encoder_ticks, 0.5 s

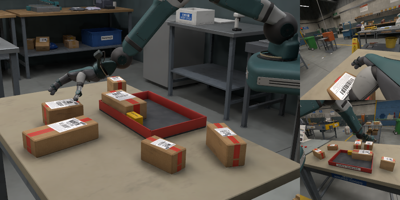R joints -25 58 83 -21 65, 739 352 967, 29 73 -62, 93 -37 0, 96, tips 15 -19 119, 21 112 120, 4 113 122. Torso joints 702. Base. Camera 86 1406 1358, 29 -90 -32, -95 -31 1
1768,2705,2990,1811,2783,96,15,-19,119,21,112,120,4,113,122,702,0,0,2048

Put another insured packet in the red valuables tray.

1771,2768,2953,1790,2780,96,15,-3,123,21,103,123,4,106,123,702,0,0,2048
